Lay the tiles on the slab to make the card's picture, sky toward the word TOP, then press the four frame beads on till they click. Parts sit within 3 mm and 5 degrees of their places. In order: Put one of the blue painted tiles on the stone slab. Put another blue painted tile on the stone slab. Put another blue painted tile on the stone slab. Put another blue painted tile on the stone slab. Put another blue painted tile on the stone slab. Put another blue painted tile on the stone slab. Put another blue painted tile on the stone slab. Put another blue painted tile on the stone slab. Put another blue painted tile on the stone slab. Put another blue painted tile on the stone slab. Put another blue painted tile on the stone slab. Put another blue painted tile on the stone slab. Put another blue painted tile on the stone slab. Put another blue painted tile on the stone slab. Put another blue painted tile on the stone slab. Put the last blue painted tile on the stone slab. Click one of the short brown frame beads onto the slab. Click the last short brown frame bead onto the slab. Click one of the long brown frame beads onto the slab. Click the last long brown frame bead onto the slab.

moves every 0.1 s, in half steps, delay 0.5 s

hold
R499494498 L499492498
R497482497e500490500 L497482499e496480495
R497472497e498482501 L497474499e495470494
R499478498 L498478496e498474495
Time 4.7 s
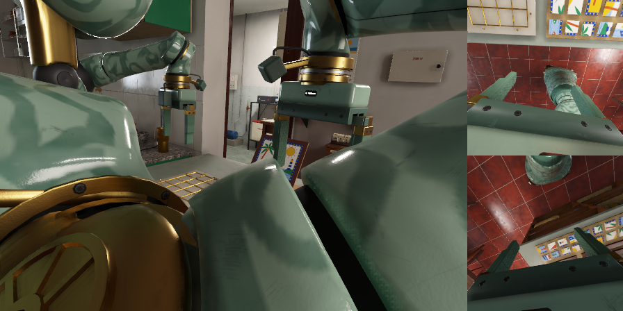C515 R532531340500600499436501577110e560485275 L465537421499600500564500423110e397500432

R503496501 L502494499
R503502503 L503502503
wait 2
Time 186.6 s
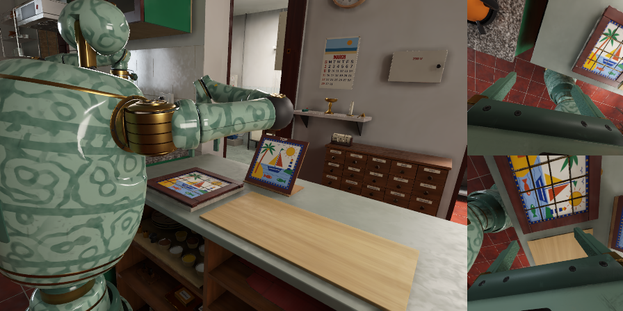C515 R479559472500600500564500577110e530514422 L387533521499600499584500446110e319495509

done
